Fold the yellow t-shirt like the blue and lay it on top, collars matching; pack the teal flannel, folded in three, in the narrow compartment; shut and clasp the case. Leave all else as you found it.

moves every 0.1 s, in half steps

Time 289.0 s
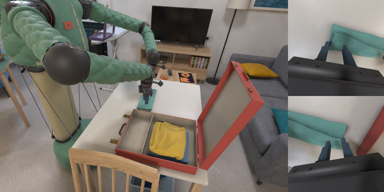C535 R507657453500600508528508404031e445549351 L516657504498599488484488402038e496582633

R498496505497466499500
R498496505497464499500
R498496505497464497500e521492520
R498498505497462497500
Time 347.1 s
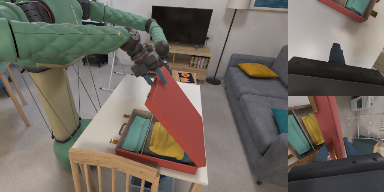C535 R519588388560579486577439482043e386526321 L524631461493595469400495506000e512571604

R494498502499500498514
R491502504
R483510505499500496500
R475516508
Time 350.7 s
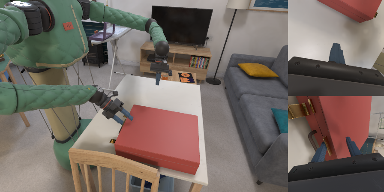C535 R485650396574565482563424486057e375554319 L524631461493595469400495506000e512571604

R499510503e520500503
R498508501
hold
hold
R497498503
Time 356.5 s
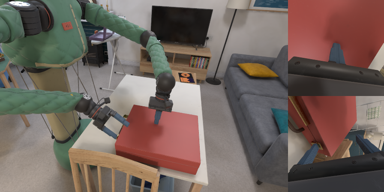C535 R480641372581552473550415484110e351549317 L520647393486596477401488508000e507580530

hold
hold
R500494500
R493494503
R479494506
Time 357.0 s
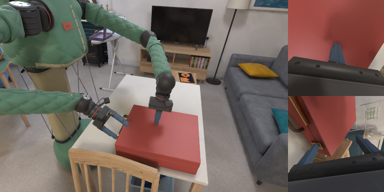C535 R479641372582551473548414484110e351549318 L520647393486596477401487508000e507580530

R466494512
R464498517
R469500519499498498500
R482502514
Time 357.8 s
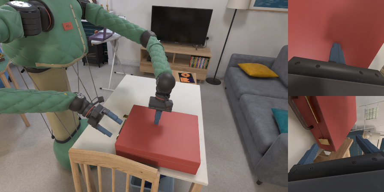C535 R472642375583550473547413485110e346550318 L520647393486596477401488508000e507580531

R493512559500498500500
R496516571e573518499
R498516570500498500500
R501516566500498500500
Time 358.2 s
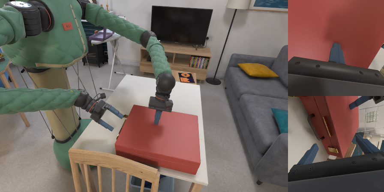C535 R472646390583550475548413486110e359553318 L520647393486596477401487508000e507580531

R501516566500496500500
R505516567
R507518566500498500500e583530514
R509520570500496500500e584530516
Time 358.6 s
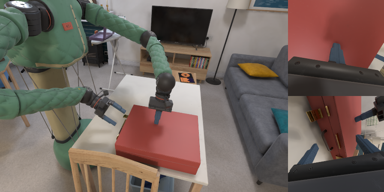C535 R473650404584550477548413486110e375560320 L520647393486596477401488508000e507580531

R512516566e578530518
R509514561500498500500e570530519
R509512555500496500500e563526522
R510508546
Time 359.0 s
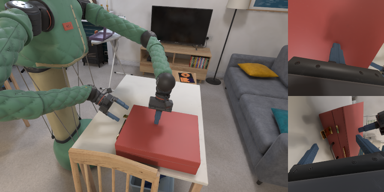C535 R476653416584550479548413488110e390566324 L520647393486596477401487508000e507580530

R512504536500498500500
R514502524500498500500
R515502516
R516500507498498501500
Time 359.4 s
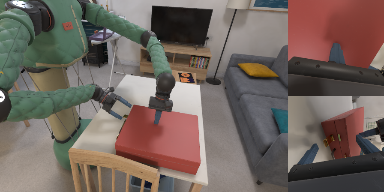C535 R479655420584550480548413488110e396569326 L520647393486596477401488508000e507580530

R518500501
R521498498
R521496498
R514496498
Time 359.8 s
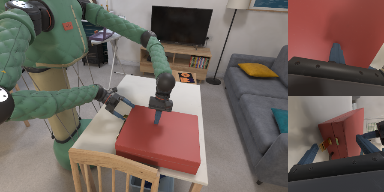C535 R484655420584550480549413489110e398569327 L520647393486596477401488508000e507580530

hold
hold
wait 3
R498500501
hold
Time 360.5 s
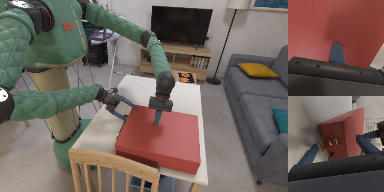C535 R484655419584550480549413489110e398569327 L520647393486596477401488508000e507580530

hold
hold
R499490503
R499482503e503486497
R499476503
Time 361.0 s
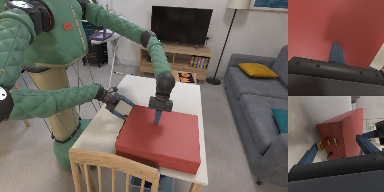C535 R484653419584550480549413489110e398568327 L520647393486596477401488508000e507580530

R501474502
R501474502
R503474501
R505476502
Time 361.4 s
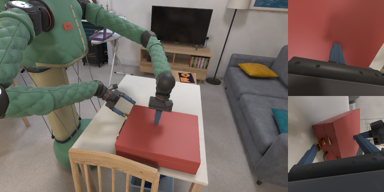C535 R485648419584550480549413489110e397565326 L520647393486596477401488508000e507580530

R505476502
R507478501
R509478501
R511482500
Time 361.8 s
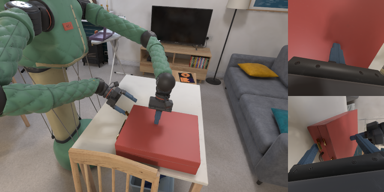C535 R487644419584550480549413489110e397564325 L520647393486596477401488508000e507580530

R513484499e506488500
R514486497e506486500
R513488499
R511492500
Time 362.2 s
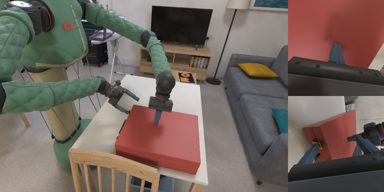C535 R490642418584550480549413489110e398561325 L520647393486596477401488508000e507580530

R508494499
R508496499
R508496499
R511498500
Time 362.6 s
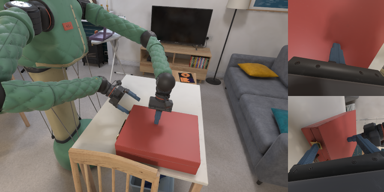C535 R490641418584551480550414489110e398561325 L520647393486596477401488508000e507580530

R513498499
hold
hold
hold
R504496499 L496506501
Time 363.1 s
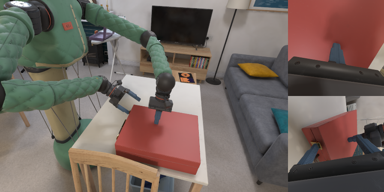C535 R491641418583552480551415489110e398560325 L520647393486596477401488508000e507580530

R496496501 L496504501
R490498502 L497498503
R484498502 L497494503
R480498499 L498486505
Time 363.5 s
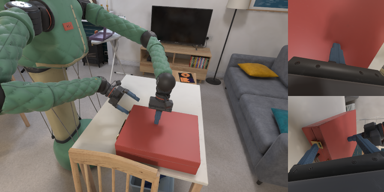C535 R489642418584551480549414489110e397561325 L520647393486596477401487508000e507580531

R480500493 L500476506
R478506477e465490488 L503466512e505484496
R477508460e449484482 L502462516499498498500
R481506447e441482483 L504458520
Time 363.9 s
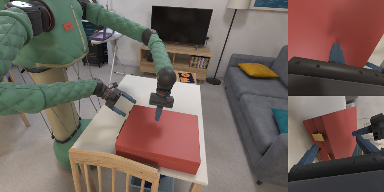C535 R485643412584550480549413489110e389560322 L520641395487596477401488507000e509576533

R487506445 L503458525499498498500
R492504447 L506460530500496500500
R495502450 L505466535502494499500
R503500464 L502470536502494499500
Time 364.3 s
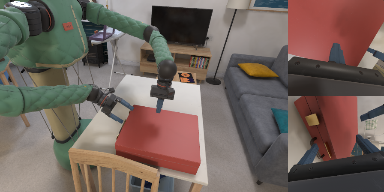C535 R483644401584550480549413489110e376557320 L521634400488596476401489504000e512572539

R507498475 L503472540502494499500
R508496488 L504476542503496501500
R509496490 L502478542503496501500
R510496494 L500482537500496500500e505492524
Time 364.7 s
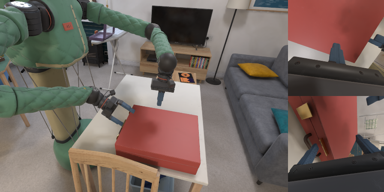C535 R485644396584550480549413489110e374556319 L522629409489597478401489500000e514570547

R509496496 L498486533500496500500
R504496500 L499490520
L499496507
hold
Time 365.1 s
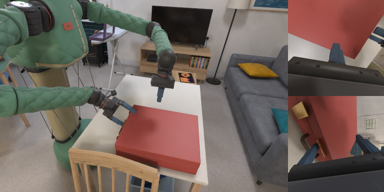C535 R487644396584550480549413489110e374556319 L523627413489597477401489499000e515568551

hold
R499492503
R499486503
R499484503
